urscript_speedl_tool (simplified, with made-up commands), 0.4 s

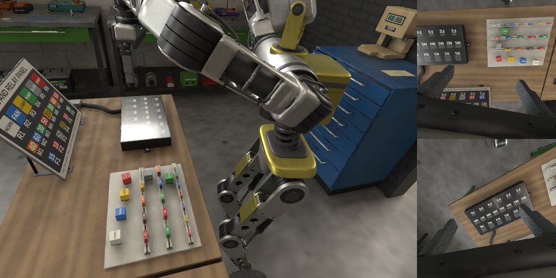R -86 269 957, 0 100 0, 0 0 -100, 110. L -181 266 629, 0 100 0, 0 0 -100, 110. Base. Camera 634, 5 62 78, 100 -8 0

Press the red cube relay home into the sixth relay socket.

right: speedl(in_tool([0.000, 0.000, 0.000, 0.00, 0.00, 0.00]), a=5)
right: rq_move(0)
left: speedl(in_tool([0.000, 0.000, 0.000, 0.00, 0.00, 0.00]), a=5)
left: rq_move(0)
set_base([0.000, 0.000, 0.635])
